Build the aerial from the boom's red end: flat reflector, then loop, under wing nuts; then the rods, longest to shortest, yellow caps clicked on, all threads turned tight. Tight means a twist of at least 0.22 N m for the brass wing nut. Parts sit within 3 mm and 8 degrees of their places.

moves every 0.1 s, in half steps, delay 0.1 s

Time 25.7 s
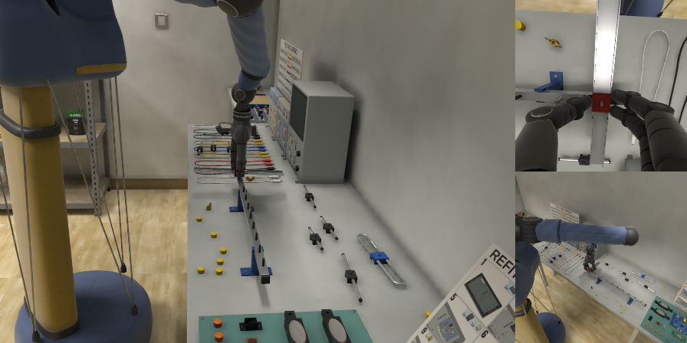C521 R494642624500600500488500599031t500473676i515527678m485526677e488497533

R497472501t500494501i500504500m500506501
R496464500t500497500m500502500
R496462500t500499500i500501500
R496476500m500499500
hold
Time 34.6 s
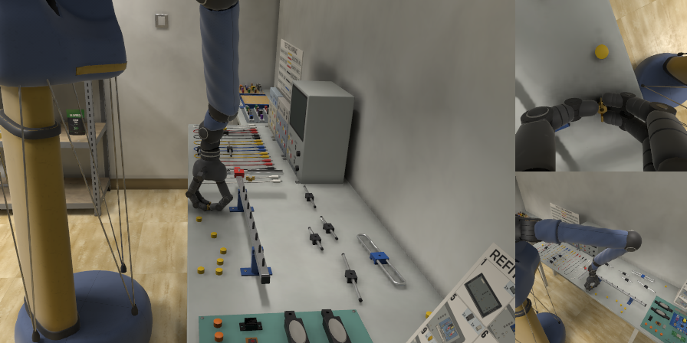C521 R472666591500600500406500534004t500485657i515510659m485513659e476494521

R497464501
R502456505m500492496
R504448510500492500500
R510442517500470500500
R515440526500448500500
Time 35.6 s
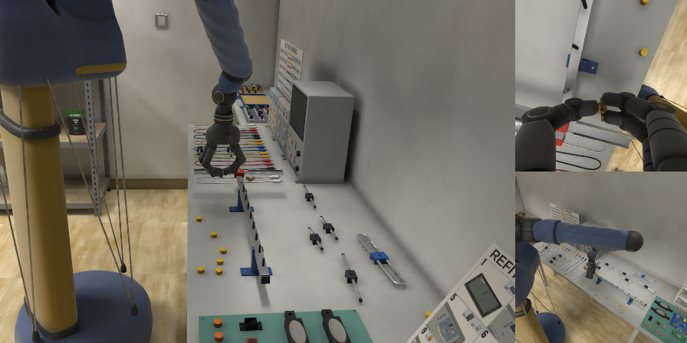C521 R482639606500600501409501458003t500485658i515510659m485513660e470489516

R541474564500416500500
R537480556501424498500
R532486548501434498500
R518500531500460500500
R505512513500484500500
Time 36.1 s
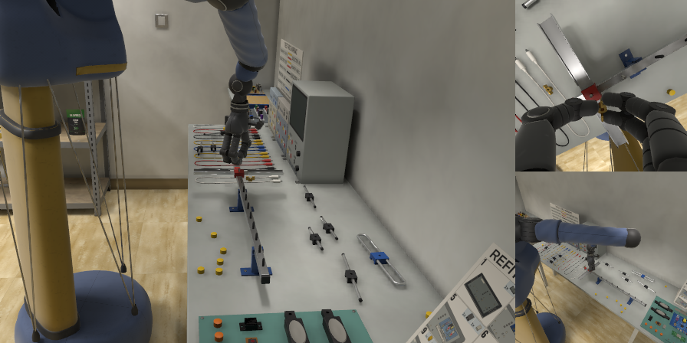C521 R492635621500600501459501409003t500485658i515510659m485513660e482494526

hold
R498500499
hold
hold
R505506513
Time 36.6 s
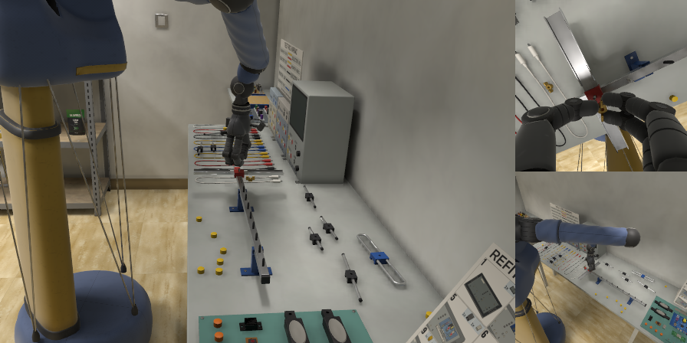C521 R493637622500600501462501408003t500485658i515510659m485513660e484495528

R511516522
R508518518
R501514507
R496506498
hold
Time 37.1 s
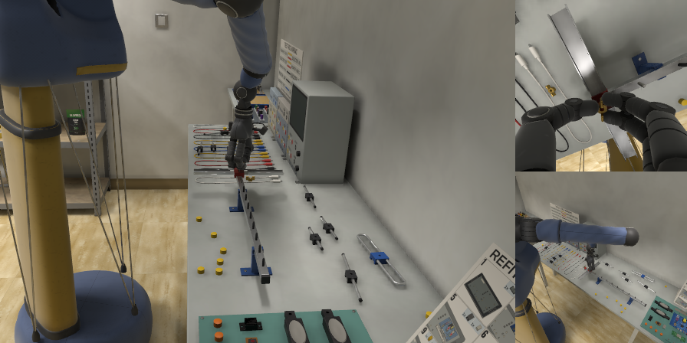C521 R495641625500600501462500408003t500485658i515510659m485513660e488498532

hold
hold
hold
R499502502500498500500
R499506502
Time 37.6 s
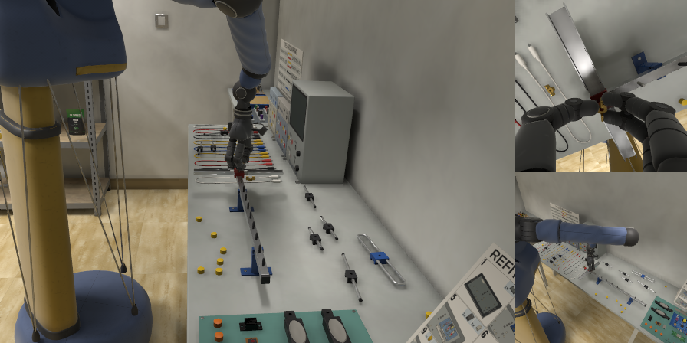C521 R495641625500600501462501408003t500485658i515510659m485513660e487498532

R497506501
R496506500
R497496501
hold
R497494501
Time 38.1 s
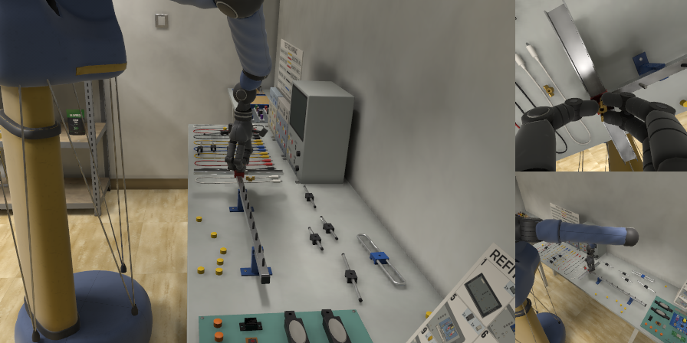C521 R495642625500600501462501407003t500485658i515510659m485513660e488498533

hold
hold
hold
R497492501
R496486498
R492476492
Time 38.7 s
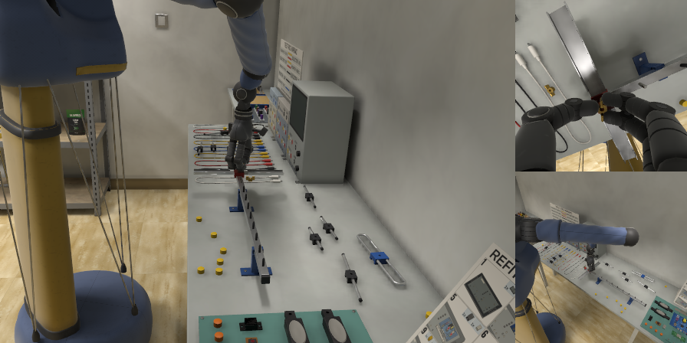C521 R495641625500600501462501407003t500485658i515510659m485513660e488498532

R491470485498502499500
R492476488
R492488492
R495494496500500500500
hold
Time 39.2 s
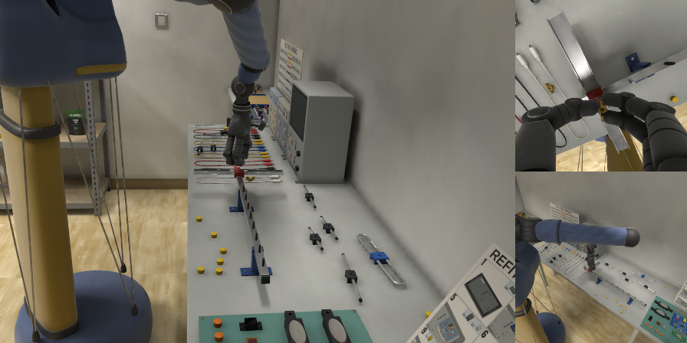C521 R494636622500600500462500408003t500485658i515510659m485513660e485496529

hold
R503508510
R506516518
R503518514
R500514506
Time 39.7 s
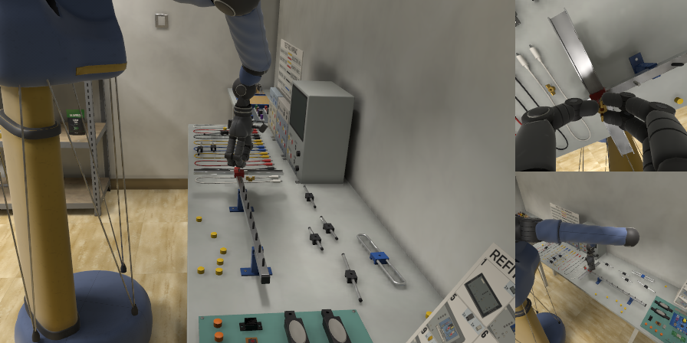C521 R495639624500600500462500408003t500485658i515510659m485513660e486497531

R497506501
hold
hold
hold
hold
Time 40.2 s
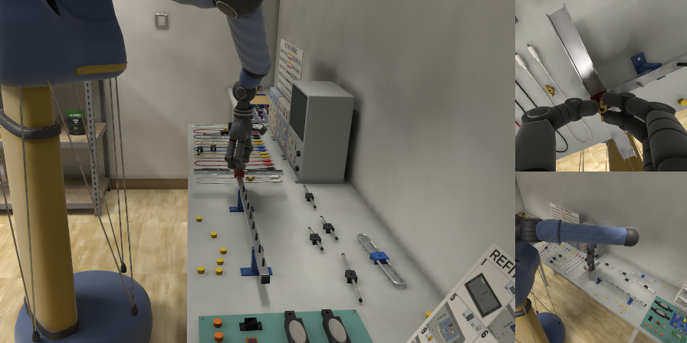C521 R495641624500600500462500408003t500485658i515510659m485513660e488498532

R499502502
R497506501
R498508499
R498506499
R497496501
hold
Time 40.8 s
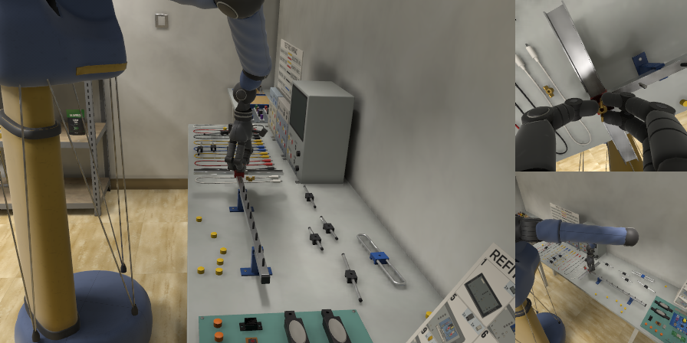C521 R495642625500600500462500408003t500485658i515510659m485513659e488498533

hold
hold
Rm500491495
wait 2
R498492499
R496484498
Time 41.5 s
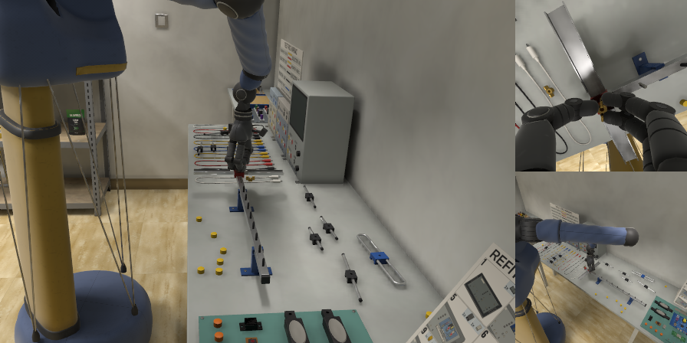C521 R495642625500600500462500408003t500485658i515510659m485513659e488498533

R492476492
R490470487
R492476488
R494486493
R497494497
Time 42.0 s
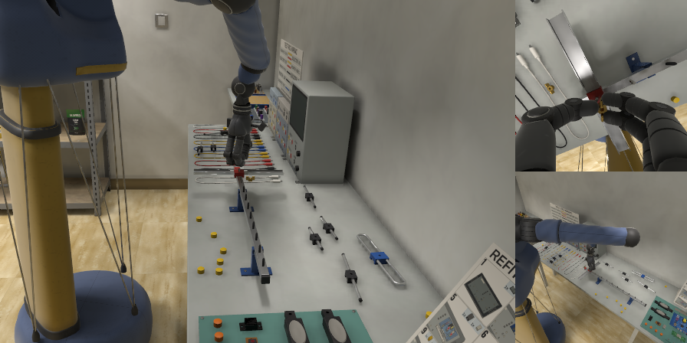C521 R494637622500600500462501408003t500485658i515510659m485513659e485496529

hold
hold
R503506510
R506514518
R503516514
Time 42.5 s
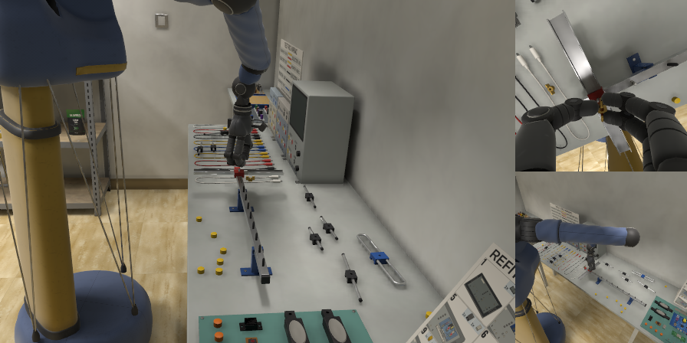C521 R495638623500600500462500408003t500485658i515510659m485513659e485496530

R500514506
R497508501
hold
hold
hold
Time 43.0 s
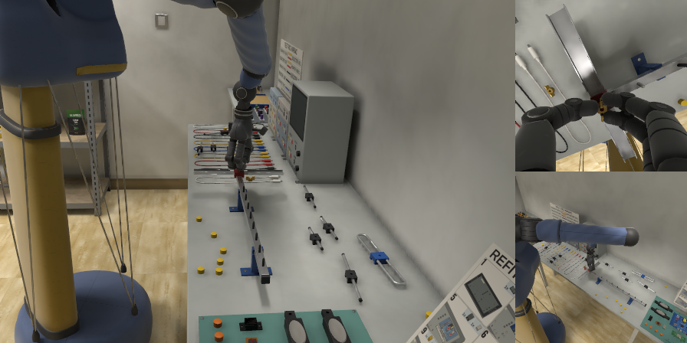C521 R495641624500600500462500408003t500485658i515510659m485513659e488498532

hold
R497500501
R497504501
R497508501
R497508501
R497496501
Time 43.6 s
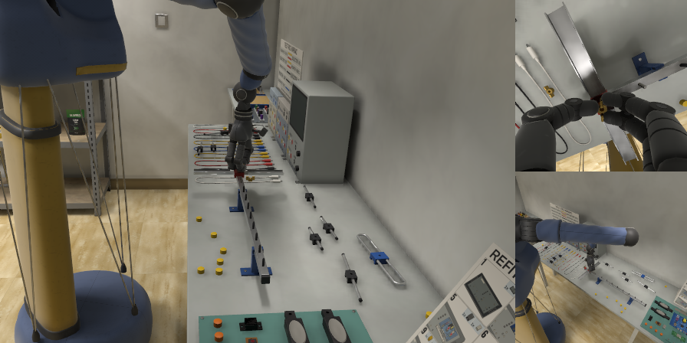C521 R495642625500600500462500408003t500485658i515510659m485513659e488498533

hold
hold
hold
hold
hold
R496492498
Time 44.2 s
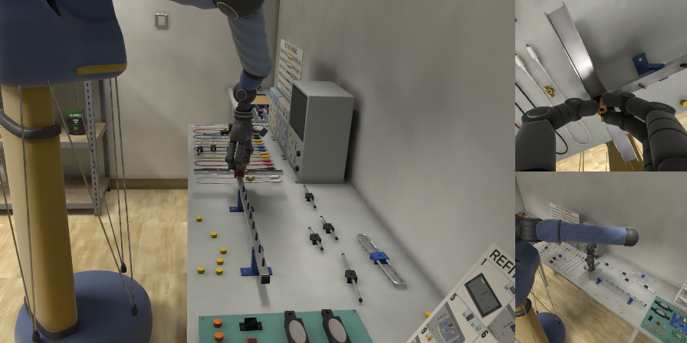C521 R495642625500600500462500408003t500485658i515510659m485513659e488498533

R496484498
R492474492
R490470487
R490476487
R493488491
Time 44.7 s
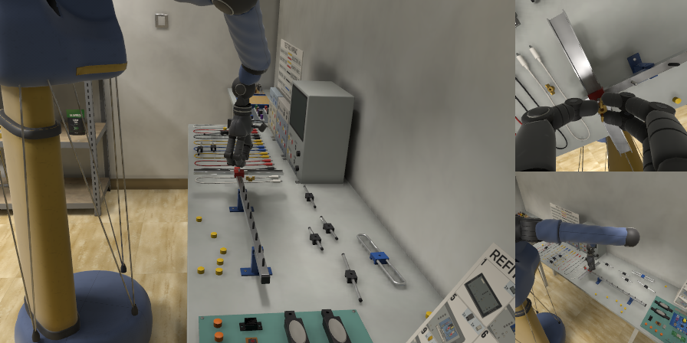C521 R494637623500600501462501408003t500485658i515510659m485513659e485496530

hold
hold
hold
hold
R496496500
hold
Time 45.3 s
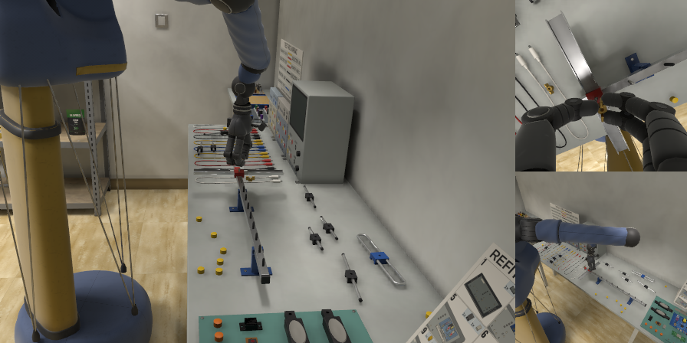C521 R494637622500600500462500408003t500485658i515510659m485513659e484495529

R496496500
R496496500
hold
hold
R503506510
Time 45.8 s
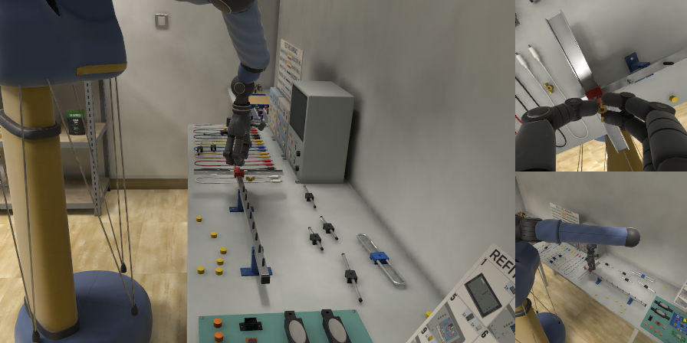C521 R493636622500600500462500408003t500485658i515510659m485513659e484495529

R508514518
R507518516
R500514506
R497506501
hold
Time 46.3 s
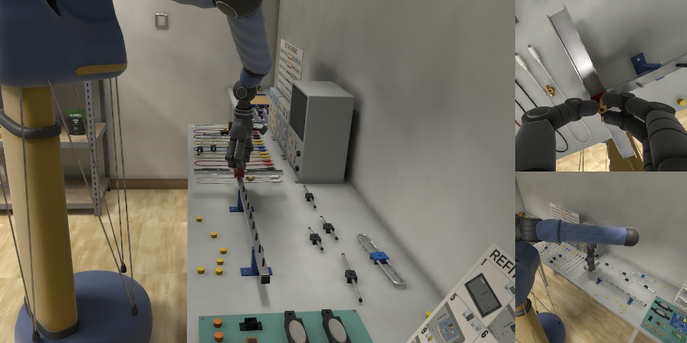C521 R495641624500600500462500408003t500485658i515510659m485513659e487498532

hold
R496498500
R496502500
R496506500
R497506501
